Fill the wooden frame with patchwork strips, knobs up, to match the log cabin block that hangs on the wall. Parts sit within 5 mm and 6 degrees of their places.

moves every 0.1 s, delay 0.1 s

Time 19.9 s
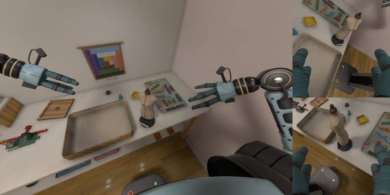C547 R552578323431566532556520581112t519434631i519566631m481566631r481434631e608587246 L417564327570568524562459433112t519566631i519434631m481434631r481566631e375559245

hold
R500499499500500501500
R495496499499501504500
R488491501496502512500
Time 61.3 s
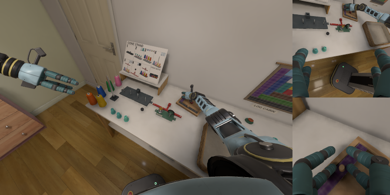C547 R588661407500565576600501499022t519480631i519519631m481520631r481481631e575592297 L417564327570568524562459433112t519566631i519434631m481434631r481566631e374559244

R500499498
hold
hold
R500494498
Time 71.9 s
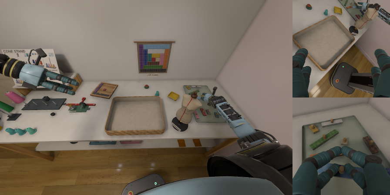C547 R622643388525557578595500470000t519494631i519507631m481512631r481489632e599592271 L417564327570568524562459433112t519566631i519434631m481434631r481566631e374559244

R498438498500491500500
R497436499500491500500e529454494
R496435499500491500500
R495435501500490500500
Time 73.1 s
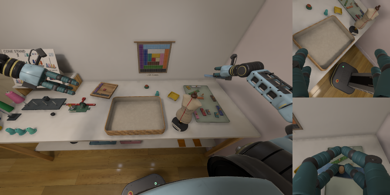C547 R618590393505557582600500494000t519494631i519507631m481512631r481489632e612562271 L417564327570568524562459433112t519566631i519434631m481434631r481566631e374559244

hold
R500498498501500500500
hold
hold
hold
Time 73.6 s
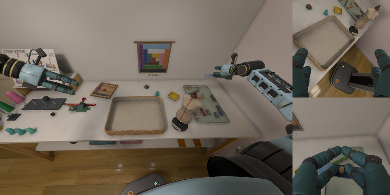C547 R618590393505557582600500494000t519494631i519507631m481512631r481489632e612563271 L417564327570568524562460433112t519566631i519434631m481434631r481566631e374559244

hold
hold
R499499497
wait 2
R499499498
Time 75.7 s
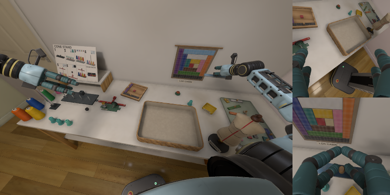C547 R618590393505557582600500494000t519494631i519507631m481512631r481489632e607563275 L416564327570568524562460433112t519566631i519434631m481434631r481566631e370559243

B546551547
Rt500502500i500497499 B546551546
B544549545
B542547542
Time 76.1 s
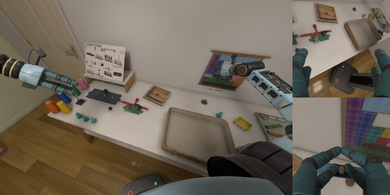C547 R618590393505557582600500494000t519493631i519507630m481512631r481489632e608563274 L417564326570568524562459433112t519566631i519434631m481434631r481566631e371559243

Rt500502499 B540543540
B537540536
B533535532
B528530528
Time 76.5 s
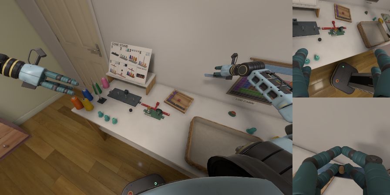C547 R618590393505557582600500494000t519494631i519507631m481512631r481489632e610563273 L417564326570568524562459433112t519566631i519434631m481434631r481566631e372559243

B523525523
B518519517
B512512511
B506506506
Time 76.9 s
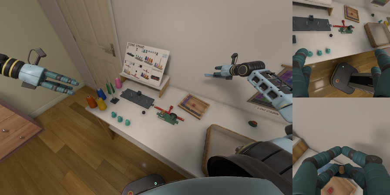C547 R619589393505557582600500494000t519494630i519507631m481512631r481489632e613563271 L417564326570567524562459433112t519566631i519434631m481434631r481566631e375559243

hold
hold
hold
hold
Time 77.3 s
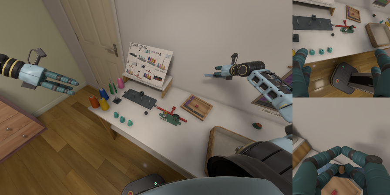C547 R618590393505557582600500494000t519494630i519507631m481512631r481489632e612563271 L417564326570568524562460433112t519566631i519434631m481434631r481566631e374559244

hold
hold
hold
hold
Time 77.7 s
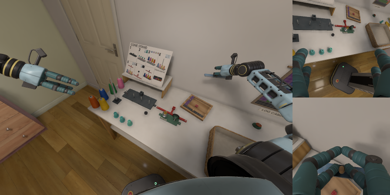C547 R618590393505557582600500494000t519494630i519507631m481512631r481489632e612563271 L417564327570568524562459433112t519566631i519434631m481434631r481566631e374559244

R501510497500502500500
R501522497500505500500
R502536497500509500500
R502546498500513500500
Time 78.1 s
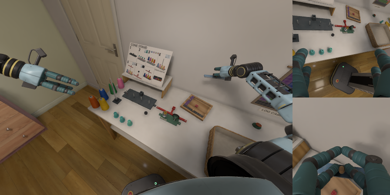C547 R618593393507557582600500492000t519494630i519507631m481512631r481489632e612564271 L417564327570568524562460433112t519566631i519434631m481434631r481566631e374559244

R505555497500516500500
R506560497500518500500
R505563497500520500500
R503564499501520500500
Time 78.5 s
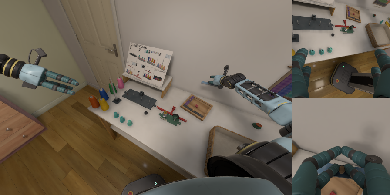C547 R621614392523557579596500472000t519494630i519507631m481512631r481489632e609572273 L417564327570568524562460433112t519566631i519434631m481434631r481566631e374559244

R502565500501520500500
R501564500500520500500e458552519
R501561500500518500500e457541521
R500556499500516499500e458532522
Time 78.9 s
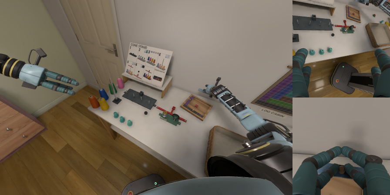C547 R623636392540557572587500451000t519494630i519507631m481512631r481489632e597590279 L417564327570568524562460433112t519566631i519434631m481434631r481566631e374559244

R500549498500511499500e461525520
R499542498500507500500e465519517
R498533497e472513514
R499525497e478508511
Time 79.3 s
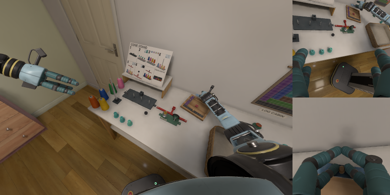C547 R624652393549556567581500441000t519494630i519507631m481512631r481489632e585597284 L417564327570568524562460433112t519566631i519434631m481434631r481566631e374559244

R499515497e486505508
hold
hold
hold
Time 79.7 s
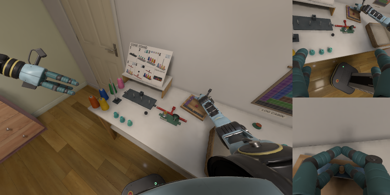C547 R624657392549557566580500440000t519494630i519507631m481512631r481489632e582598286 L417564327570568524562460433112t519566631i519434631m481434631r481566631e374559244

hold
hold
hold
R499499500
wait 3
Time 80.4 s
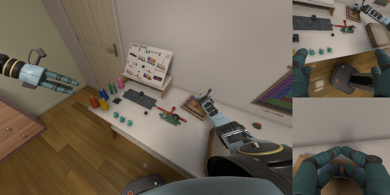C547 R623657393549557566580500440000t519494630i519507631m481512631r481489632e582598286 L417564327570568524562460433112t519566631i519434631m481434631r481566631e374559244

R500500498
R501502498
R500503498
R500504498
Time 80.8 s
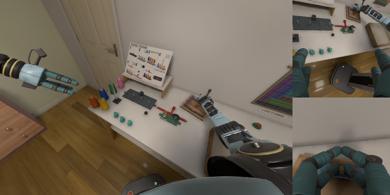C547 R624658393549557566580500440000t519494630i519507631m481512631r481489632e581598287 L417564327570568524562460433112t519566631i519434631m481434631r481566631e374559244

R500505498
R500505498
R500504500
R501503500
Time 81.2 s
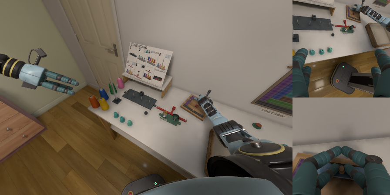C547 R624660393549557566580500440000t519494630i519507631m481512631r481489632e580598288 L417564327570568524562460433112t519566631i519434631m481434631r481566631e374559244

R501503500
R501502500
hold
hold
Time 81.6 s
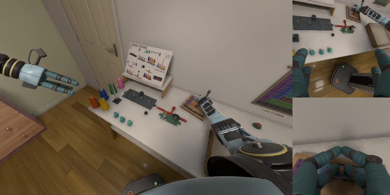C547 R624661393549557566580500440000t519494630i519507631m481512631r481489631e579597290 L417564327570568524562460433112t519566631i519434631m481434631r481566631e374559244

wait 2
Rm500494498
Rt500498500i500501500m500497499r500503499
Rt500491500i500508500m500503499r500496499
Rt500487501i500512501m500507500r500491500
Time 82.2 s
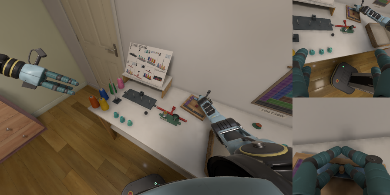C547 R624661393549557566580500440001t519491631i519509631m481513631r481488631e579597290 L417564327570568524562459433112t519566631i519434631m481434631r481566631e375559244

R500499499i500512501m500508500r500491500
R500498499t500493500i500508500r500493500
Rm500505500r500495500
Rm500502500r500498500
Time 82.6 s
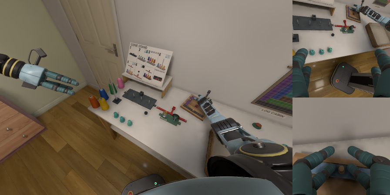C547 R624661393549557566580500440024t519480631i519520631m481520631r481480631e579597290 L417564327570568524562459433112t519566631i519434631m481434631r481566631e374559244

Rm500500499r500500499
Rm500499500r500501500
R500497499
R500491499
R500482498
R500470497500498499500
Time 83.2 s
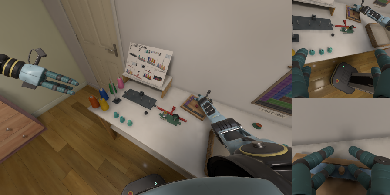C547 R624660393549557566580500440025t519480631i519520631m481520631r481480631e580597288 L417564327570568524562459433112t519566631i519434631m481434631r481566631e374559244

R499460497500495500500
R498449496500490500500e537489475
R495441495500486500500e544479473
R493436494500482500500e548468474
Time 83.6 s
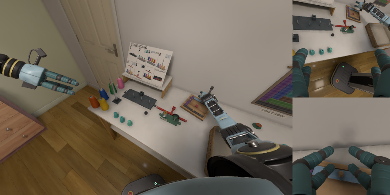C547 R624646392545557569584500445025t519480631i519520631m481520631r481480631e592595279 L417564327570568524562459433112t519566631i519434631m481434631r481566631e374559244

R491435493500480500500e546459477
R490434493499478500500
R489433495500478500500
R488433497500477500500
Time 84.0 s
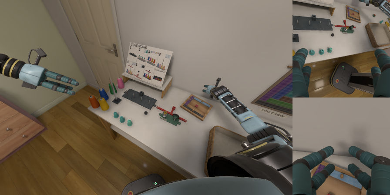C547 R621625391529557577594499465025t519480631i519520631m481520631r481480631e606580272 L417564327570568524562459433112t519566631i519434631m481434631r481566631e374559244

R487433500500478501500
R487434504500479501500
R488437507500481501500
R492444509500484500500
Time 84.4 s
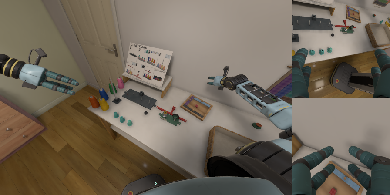C547 R617603391509557581599500489025t519480631i519520631m481520631r481480631e612565270 L417564327570568524562459433112t519566631i519434631m481434631r481566631e374559244

R495453509500488500500
R497468506501492500500
R499482502501496500500
hold
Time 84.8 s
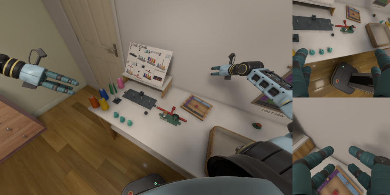C547 R615590394498558582600500502025t519480631i519520631m481520631r481480631e612560272 L417564327570568524562459433112t519566631i519434631m481434631r481566631e374559244

hold
R499499498
hold
B499499499
B495494496
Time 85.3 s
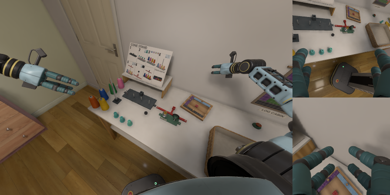C547 R615588395497557582600500504025t519480631i519520631m481520631r481480631e612559273 L417564327570568524562460433112t519566631i519434631m481434631r481566631e374559244

B489488492
B483482487
B478477482
B473472479
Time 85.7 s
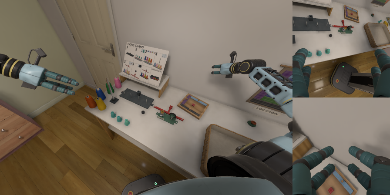C547 R616588394498557582600499503025t519480631i519520631m481520631r481480631e614560272 L417565326570567524562459433112t519566631i519434631m481434631r481566631e376559243

B468467475
B464463472
B461459469
B457456467
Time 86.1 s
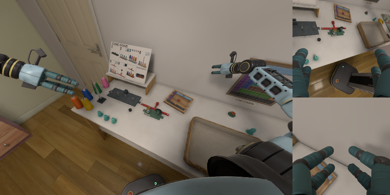C547 R615588394497557582600500504025t519480631i519520631m481520631r481480631e616559269 L417564326570568524562459433112t519566631i519434631m481434631r481566631e378559244

B454453465
B453452463
B452451462
B451450462
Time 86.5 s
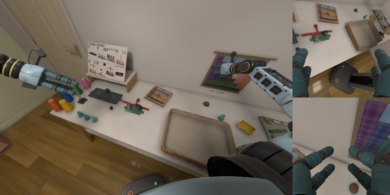C547 R615588394497557582600500504025t519480631i519520631m481520631r481480631e616559269 L417564326570568524562460433112t519566631i519434631m481434631r481566631e378559244

B451450462
B452452463
B454453464
B457455466
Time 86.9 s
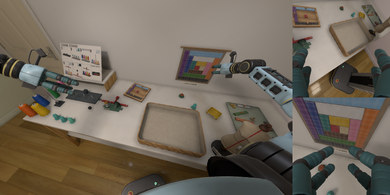C547 R615589395497557582600500504025t519480631i519520631m481520631r481480631e616559269 L417564327570568524562460433112t519566631i519434631m481434631r481566631e377559244

B460458468
B463462471
B467466474
B472471478
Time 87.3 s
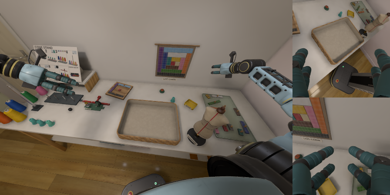C547 R615589395497557582600500504025t519480631i519520631m481520631r481480631e614559271 L416564327570568524562460433112t519566631i519434631m481434631r481566631e376559244

B477476482
B482481486
B487487490
B493493495
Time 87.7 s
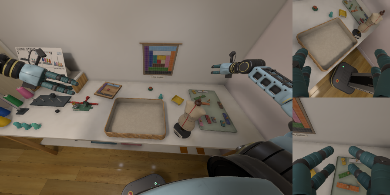C547 R614588395497557582600500504025t519480631i519520631m481520631r481480631e612559273 L416564327570568524562460433112t519566631i519434631m481434631r481566631e374559245

hold
hold
hold
hold
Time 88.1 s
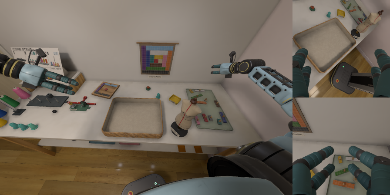C547 R615588395497557582600500504025t519480631i519520631m481520631r481480631e612559273 L417564327570568524562459433112t519566631i519434631m481434631r481566631e374559244

hold
hold
hold
hold
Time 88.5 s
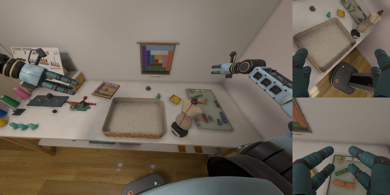C547 R615588395497557582600500504025t519480631i519520631m481520631r481480631e612559273 L417564327570568524562460433112t519566631i519434631m481434631r481566631e374559244

R498509495500502500500
R498522492500504500500
R499537490500507500500
R500548490500510500500
